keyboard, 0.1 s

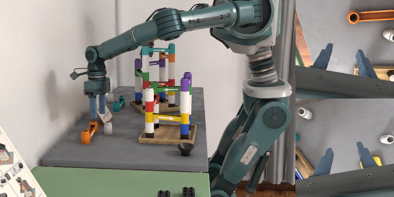R -48 322 2244, -33 94 2, 7 0 100, 52. L -180 360 1392, 0 100 0, 38 0 93, 52. Base. Camera 486, 0 22 98, 100 1 0

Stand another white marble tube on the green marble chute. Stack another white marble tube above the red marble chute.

R> f10 e1
